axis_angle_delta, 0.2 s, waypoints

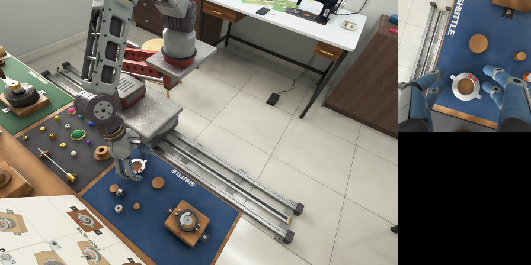R 575 -557 810, 33 11 -94, 31 -95 -1, 70, tips 18 -43 147, 18 43 147, -18 43 147, -18 -43 147. Camera 886 -767 1426, -30 56 -77, 82 56 9

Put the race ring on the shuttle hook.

position: 0.0 0.0 0.0; gripper: 6.2; thumb: 0.0 0.5 0.0; index: 0.0 -0.6 0.0; middle: 0.0 -0.5 0.0; ring: 0.0 0.5 0.0
